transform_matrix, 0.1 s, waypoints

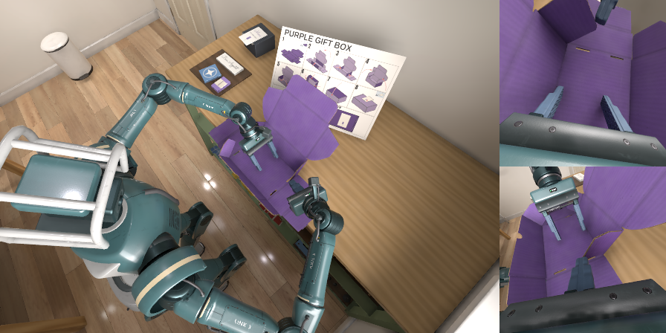R 494 -190 896, 20 82 -54, 97 -23 0, 0. L 499 -47 858, -1 -58 -81, -100 1 0, 70. Base. Camera 239 -406 1698, 21 41 -89, 77 -63 -11
right matrix: 0.129 0.972 0.197 0.494 0.526 -0.235 0.817 -0.190 0.840 -0.002 -0.542 0.896; gripper: 0.000
left matrix: -0.013 -1.000 -0.006 0.499 -0.813 0.014 -0.582 -0.047 0.582 -0.003 -0.814 0.858; gripper: 0.070
base: 0.000 0.000 0.000

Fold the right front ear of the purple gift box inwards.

right matrix: 0.167 0.960 0.223 0.437 0.548 -0.278 0.788 -0.237 0.819 -0.010 -0.573 0.892
left matrix: -0.016 -1.000 -0.004 0.499 -0.820 0.016 -0.572 -0.047 0.572 -0.006 -0.820 0.848
